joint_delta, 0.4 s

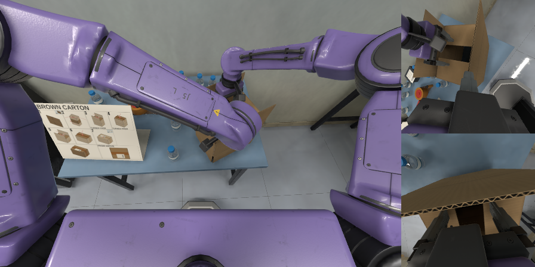R joints 122 16 42 85 -31 -71 37, 551 -108 248, 0 0 -100, 47 -88 0, 94. L joints 138 1 69 118 -75 -64 69, 387 -108 344, 55 -20 -81, -80 -42 -43, 0. Torso joints 838. Base. Head 0 60. Camera 116 0 757, 50 0 -87, 0 -100 0

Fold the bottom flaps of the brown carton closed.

R475500499497474521500501 L471525472491465514470501 B500500500
